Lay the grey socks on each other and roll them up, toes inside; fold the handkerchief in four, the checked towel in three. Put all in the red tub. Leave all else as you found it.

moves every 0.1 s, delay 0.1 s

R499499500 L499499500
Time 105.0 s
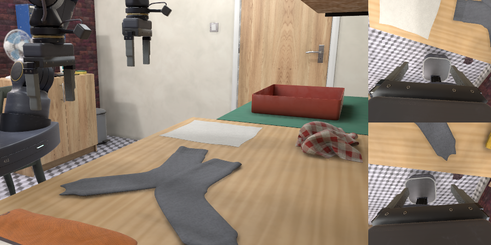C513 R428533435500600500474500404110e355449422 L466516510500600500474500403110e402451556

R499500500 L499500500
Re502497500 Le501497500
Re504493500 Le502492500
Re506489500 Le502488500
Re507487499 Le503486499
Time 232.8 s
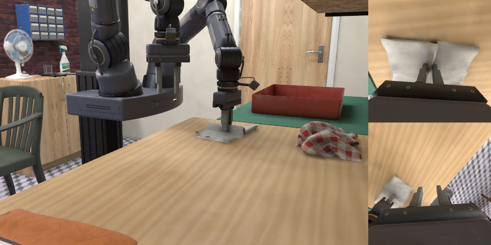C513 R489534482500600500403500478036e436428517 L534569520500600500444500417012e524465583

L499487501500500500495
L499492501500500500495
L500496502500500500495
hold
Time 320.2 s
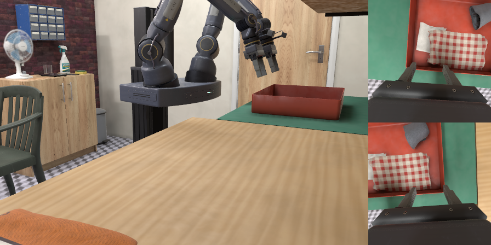C513 R582533611530594485456500410070e503433600 L612533673531594485456500410070e550426720

hold
R498499499 L499499500
hold
hold
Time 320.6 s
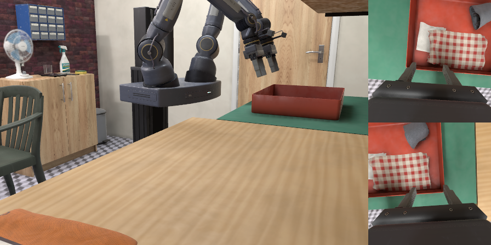C513 R582533610530594485456500410070e503433600 L612533673531594485456500410070e550426720

hold
hold
hold
hold
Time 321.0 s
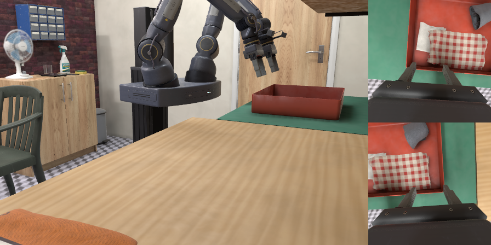C513 R582533610530594485456500410070e503433600 L612533673531594485456500410070e550426720

hold
hold
hold
hold
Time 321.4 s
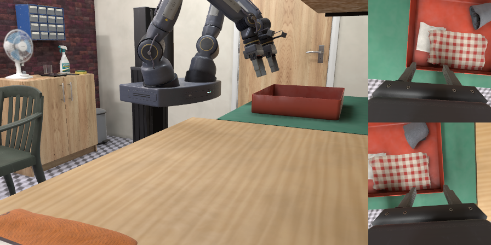C513 R582533610530594485456500410070e503433600 L612533673531594485456500410070e550426720

done
